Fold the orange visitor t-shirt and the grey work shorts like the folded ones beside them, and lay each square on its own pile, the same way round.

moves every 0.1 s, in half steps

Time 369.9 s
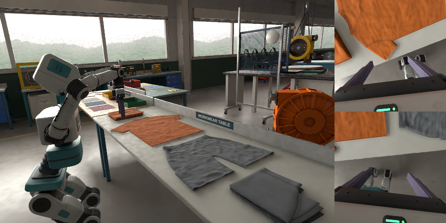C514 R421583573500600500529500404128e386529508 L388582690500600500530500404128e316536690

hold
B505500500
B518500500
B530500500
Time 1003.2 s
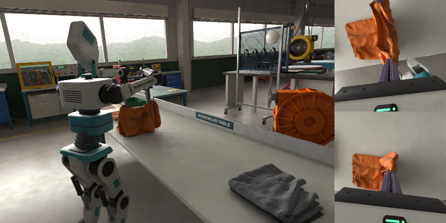C514 R455588679506600503549500413003e477531607 L413589656500600500549500413003e347522690

R468500532500490500500 L475500519500490500500e473492510 B500500475
R468500532500490500500 L475500519500490500500 B500500476
R468500532500490500500 L476500517500490500500 B500500476
R468500532500492500500 L476500517500492502500 B500500476
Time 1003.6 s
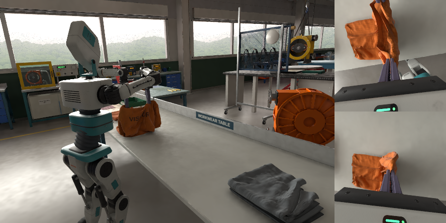C514 R456588679506600503549500413003e473531606 L414589655500600500549500413003e349521694

R468500532500492500500 L475500519500492502500 B500500477
R468500532502490500500 L476500517500490500500 B500500478
R468498532502490500500 L476498517500490500500 B500500478
R468498530500492500500 L477498517500492500500 B500500479
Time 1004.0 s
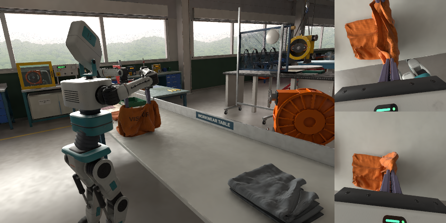C514 R455588679506600504549500413003e469531604 L413588656500600500549500413003e351522697

R471500528500492498500 L478500515500492500500 B500500480
R471500528500492498500 L478500515500492500500 B500500480
R473500527500492500500 L480500516500492502500 B500500481
R474500525500492500500 L480500514501492502500 B500500482
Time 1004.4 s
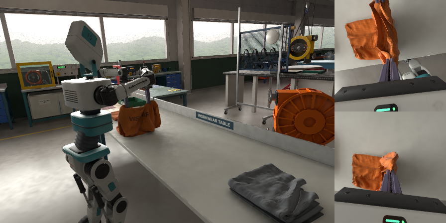C514 R455588680506600503549500413003e464531604 L413588656500600500549500413003e353522700

R474500525500492500500 L480500514502492500500 B500500484
R476498523502492500500 L480500514500492500500 B500500485
R477500521502494500500 L483500512498494500500 B500500486
R479500520500494500500 L485500511500494500500 B500500486
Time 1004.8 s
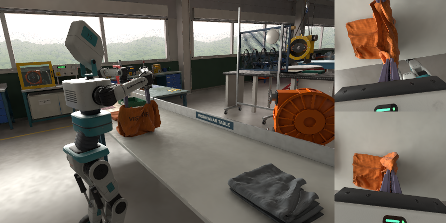C514 R454588680506600504550500413003e460531604 L413589656500600500550500413003e354522703

R481500518500494500500 L488500509500494500500 B500500488
R482500516500494500500 L486500509500496500500 B500500490
R484500517500496500500 L486500509500496500500 B500500491
R484500515500496500500 L490500508500496500500 B500500492
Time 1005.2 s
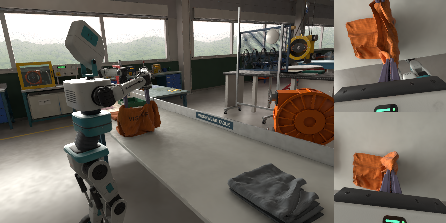C514 R454588681506600503550500414003e456531604 L412589657500600500550500413003e354523704

R487500511 L492500506500496502500e489494502 B500500494
R489500510500496500500 L490500506500496502500 B500500495
R492498508 L493498504 B500500496
R492498506 L495500503500498500500
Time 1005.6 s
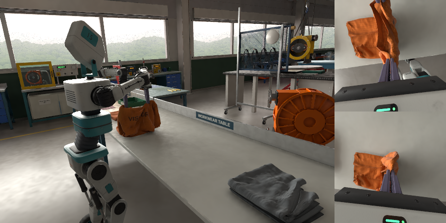C514 R453588682506600503551500414003e454531605 L412589657500600500551500414003e354522705

R495500505500498498500 L495500503
R497500505 L495500503
R497500505 L498500501500498500500
R498500501
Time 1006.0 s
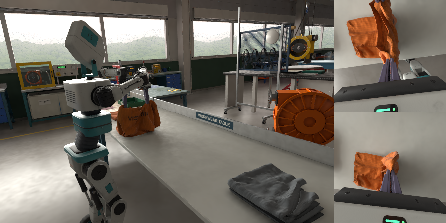C514 R452588683506600504552500414003e452531606 L411589658500600500552500415003e353522705

L500500500
hold
hold
hold
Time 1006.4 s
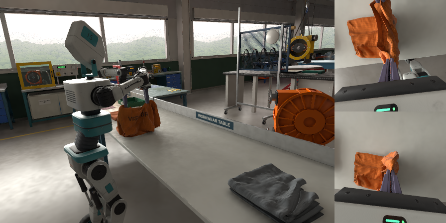C514 R452588683506600504552500414003e452531606 L411589658500600500552500415003e353522705

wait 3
R503498497 L503498497
R504496491 L504496491
R508494485 L508494483
R513492478 L514492477
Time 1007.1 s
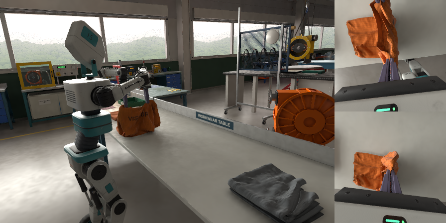C514 R452588681506600504552500414003e455531604 L411588656500600500552500415003e355521704

R519490470 L519490470
R523488462500498500500 L523488462
R524490458 L525490456500498500500
R525492456 L525492455
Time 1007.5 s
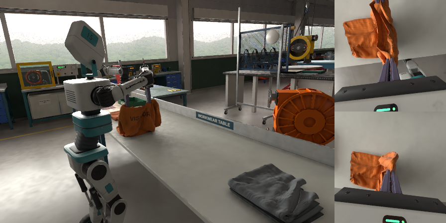C514 R457585673507600504553500415003e462529597 L417586648500600501553501415003e363519700

R527494457 L527494455
R527496455498498501500 L527494455498500500500
R527498455 L527498455
R527502457 L527500455e536490467
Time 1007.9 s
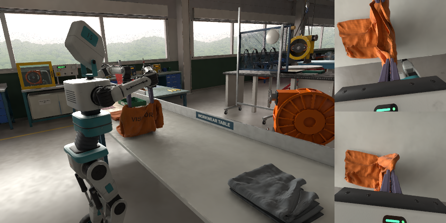C514 R463585664506600504553500415003e470529588 L423585638500600500553500415003e372518693

R527504457 L529504455e535490465
R527508455 L528508457
R527510455 L527510457
R527514457 L527514457
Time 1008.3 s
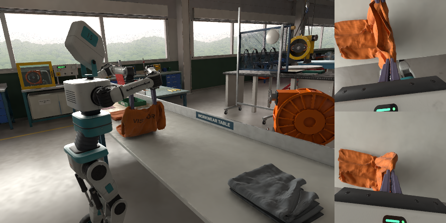C514 R469586654506600504553500415003e476530578 L429586628499600500553500415003e380517686

R527518457 L527518457
R527520457 L527520457
R526522461 L526522459
R523522464 L523522462
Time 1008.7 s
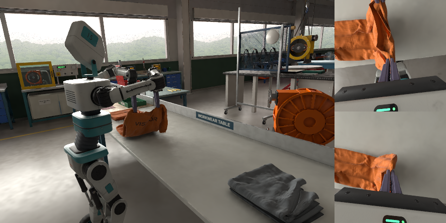C514 R475590645506600504553500415003e480533568 L435590619499600500553500415003e388519678

R519520470 L519520470
R516516475 L514516477
R510512484 L510512484
R506506491 L506506491
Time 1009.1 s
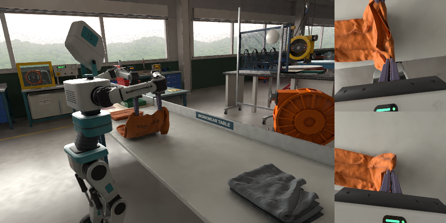C514 R479594639506600504553500415003e482535563 L438594614500600500553500415003e392521673

R503502495 L503502497
hold
hold
hold
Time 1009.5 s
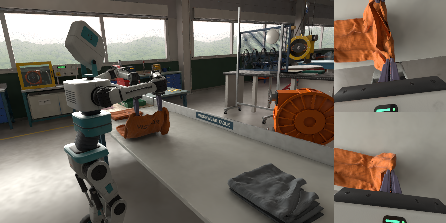C514 R479594639506600503553500415003e482536562 L438595613500600500553500415003e392521672

R500500502 L500500500
L500500500500498500500
R499500504 L500500502 B500500498
R497500503 B500500496
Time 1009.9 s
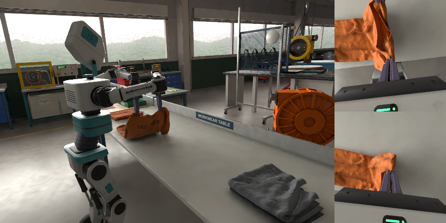C514 R479595639506600503553500415003e482536562 L438595613500600500553500415003e393521672

R497500503500498500500 L497500503 B500500494
R496500507 L497500505500498500500 B500500492
R495500511500498500500 L496500507500496500500 B500500490
R495500513500496500500 L496500507 B500500488
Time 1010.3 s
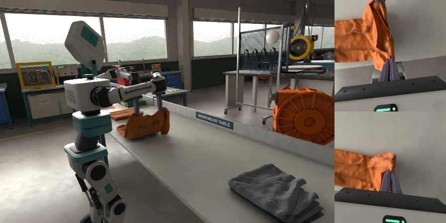C514 R479595638506600503552500415003e481536561 L439595612500600500553500415003e394521673

R492500515502496500500 L496500509500496500500 B500500486
R491500521502496499500 L495500513500496500500 B500500485
R490500524500494498500 L494500515500494500500e489488512 B500500484
R488500526500494500500 L494500517500494500500e489488512 B500500482
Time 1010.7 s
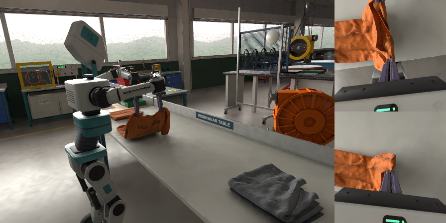C514 R480595636506600504552500414003e480536559 L439595611500600500552500414003e396520673

R485500527500494500500 L493500519500494500500e490498516 B500500481
R487500530500492500500 L493498519500492500500 B500500480
R486498532500492500500 L491498521500492500500 B500500479
R484498533500492500500 L491500522500492500500 B500500477
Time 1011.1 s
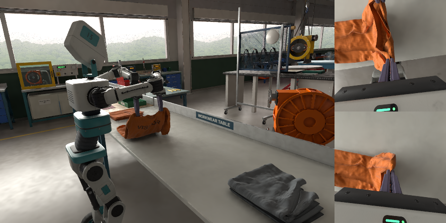C514 R480595636506600504551500414003e476535558 L439595611500600500551500414003e400520675

R484500535500492500500 L490500524500492500500 B500500477
R483500537500492500500 L490500524500492502500 B500500477
R482500541500490500500 L490500526500490502500 B500500477
R482500541500490498500 L490500526500490500500 B500500476
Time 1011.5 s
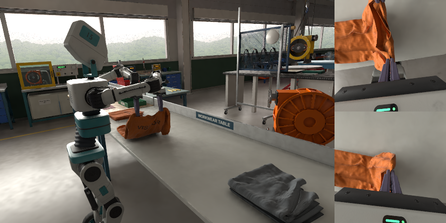C514 R481595635506600503551500414003e472535558 L439595611500600500551500414003e404520677

R483500539502490499500 L490500526500490500500 B500500476
R483498539502490500500 L490500526500490500500 B500500476
R480498541500490500500 L492500527500490500500 B500500477
R480500541500490500500 L490500526502490500500 B500500477
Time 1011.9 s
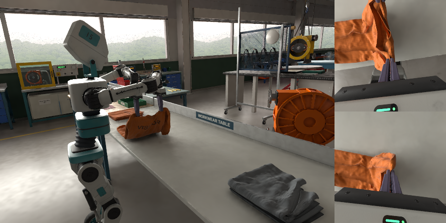C514 R481595635506600504551500414003e468535558 L439595611500600499551499414003e407519679

R482500541500490500500 L490500526502490500500 B500500478
R483500539500492500500 L490500524500492500500 B500500479
R483500537500492498500 L490500524500492500500 B500500480
R484500535500492498500 L490498524500492500500e483492521 B500500481
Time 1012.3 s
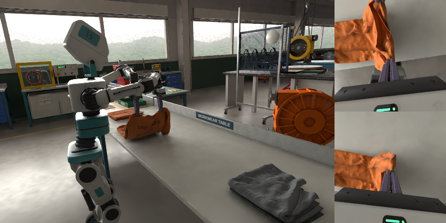C514 R480595636506600504551500414003e463535560 L439595611500600500551500414003e411519680

R486498534500492500500 L493498523500492502500e485492519 B500500482
R486498534500492500500 L493500521500492502500 B500500484
R486500532500492500500 L491502521500492500500 B500500485
R485502527500494500500 L492500519500494500500 B500500487
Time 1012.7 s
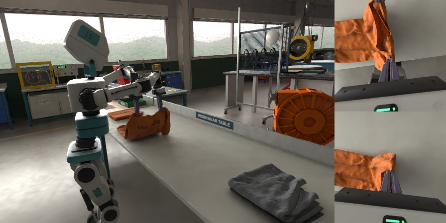C514 R480595637506600503552500415003e459535562 L439595612500600500552500415003e413518682

R488500524500494500500 L494498517500494500500 B500500488
R491500522500494498500 L494500515500494500500 B500500490
R491500521500496498500 L495500513500496500500 B500500492
R492498517500496500500 L495500511500496500500 B500500495
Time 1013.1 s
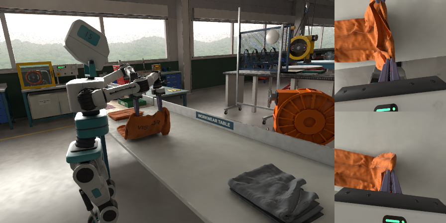C514 R479595638507600504553500415003e456535563 L439595613500600500553500415003e414518683

R492498515500496500500 L496500509 B500500497
R495500511 L496500507500498500500
R496500507500498500500
R497500505 L499500504500498500500
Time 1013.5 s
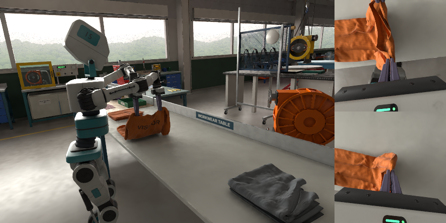C514 R478595640506600504554500416003e454535565 L438595614500600500554500416003e413518685

hold
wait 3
L500500500
hold
R500502498 L500502498
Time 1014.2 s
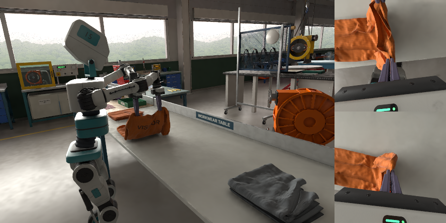C514 R478595640506600504554500416003e454535566 L438595614500600500554500416003e413518685

R503504495 L503504495
R506506491 L506506491
R509510488 L509510488
R510514482502500500500 L510514482502500500500
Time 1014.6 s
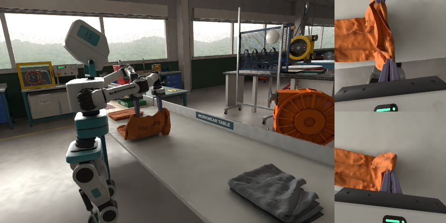C514 R479596638506600504554500416003e455536564 L439597612500600500554500416003e415519683

R513516478 L511516478
R517520473502500500500 L516520475
R517524471 L517524473
R519526472502500500500 L519526470502500500500
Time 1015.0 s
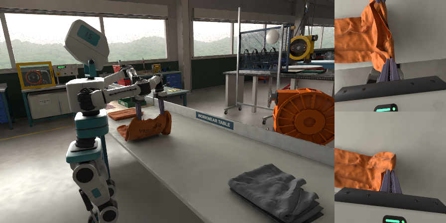C514 R483601632506600505554501416003e459538557 L443601606500600501554501416003e419521677

R519528470 L519528470
R518530467502500500500 L519528470501500502500
R519530470502500499500 L519528470
R519530470502500499500 L517530469
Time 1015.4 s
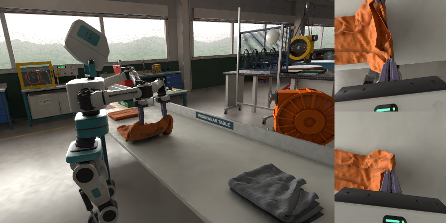C514 R487608626506600507554503416003e462542550 L447608600498600502554503416003e424525669

R519530472502500500500 L517530471502500500500
R517530471502500500500 L517530471
R517532471502500500500 L519532472
R517532473502500500500 L519532474500500500500e513516464
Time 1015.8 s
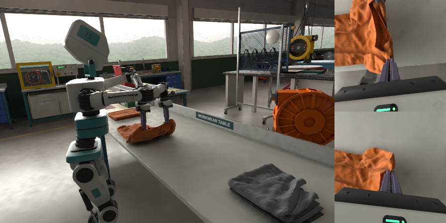C514 R491615619506599509554504416003e464546543 L451615593497600504554505416003e428530661

R519532474502500500500 L517532473502502500500
R517532473502500499500 L517532473
R517532473 L516534475
R516534475500500498500 L516534475
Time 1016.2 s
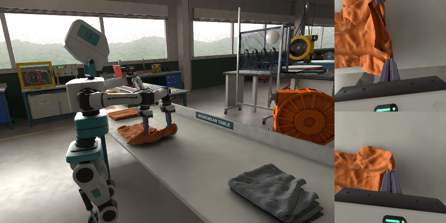C514 R495622613506599510554505416003e465549537 L455622588497600505554506416003e430534653

R516536477500500498500 L516534475
R516536477502500499500 L516536475
R514536477502500499500 L514536477
R514536477 L513536478
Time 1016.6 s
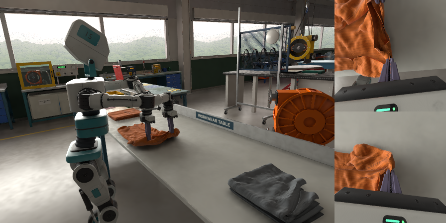C514 R498630608507599511554506416003e465553532 L458630583497600505554506416003e432540646

R513534478500500498500 L513534480
R512530482 L510530482
R509524486500500498500 L509526486
R507520489 L507520489
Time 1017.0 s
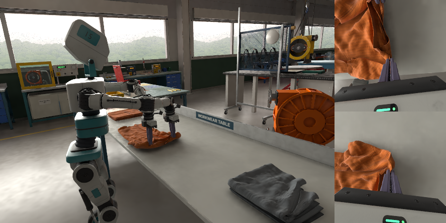C514 R501636605508599512554505416003e465557530 L460636579497600505554506416003e432546641

R506516491 L506516491e501506486
R503510495 L506510493
R501506496 L503506497
R500504498
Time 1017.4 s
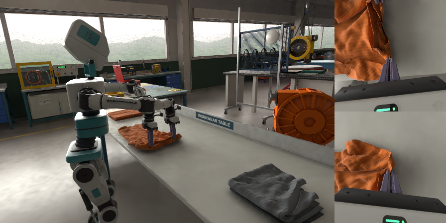C514 R501638604509599512554505416003e464558529 L461638578497600505553505416003e432547639

hold
hold
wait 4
R502506499499500498500 L503506497498498500500
R503512495 L504514493
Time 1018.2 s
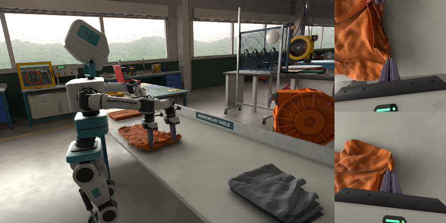C514 R502639603509599511554504416003e464558529 L461639577497600504554504416003e432547639

R506520491497500497500 L504520491497500497500
R507524489495500497500 L505522489495500497500
R506520491 L506520491495500497500
R506516493497502497513 L506516493497500497513
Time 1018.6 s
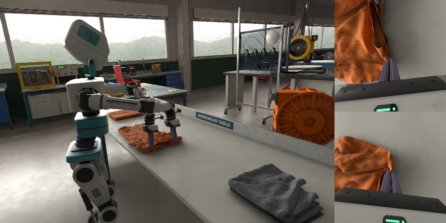C514 R503644601511599508554501416003e464560529 L463644575500600500554501416003e432550638

R506508491 L504510493
R506502493500500498526 L504504491500500500527
R507500489 L507500489
R507500489 L507498489e497508493
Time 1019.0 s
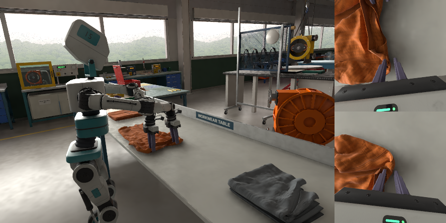C514 R504644599512599508554500416029e464560528 L464644573500600500554500416030e431552636

Le497528505
Le495544513
L502500500e493552513
Le491550510
